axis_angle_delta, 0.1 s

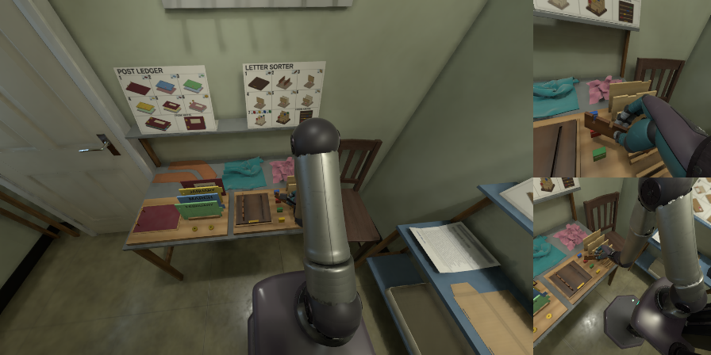R 511 -12 137, 41 33 -85, 79 -60 15, 4, tips 15 36 124, 23 55 125, 7 54 125, -10 40 63, -22 39 56. Base. Camera 21 146 867, 66 -6 -75, -9 -100 0

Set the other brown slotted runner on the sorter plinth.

position: 0.8 3.2 -0.6; rotation: 0.02 0.06 -1.00 12.5; gripper: 0.0; thumb: 0.1 0.4 -0.1; index: 0.0 -0.1 0.0; middle: 0.0 -0.1 0.0; ring: 0.0 0.1 -0.1; little: 0.0 0.0 0.0
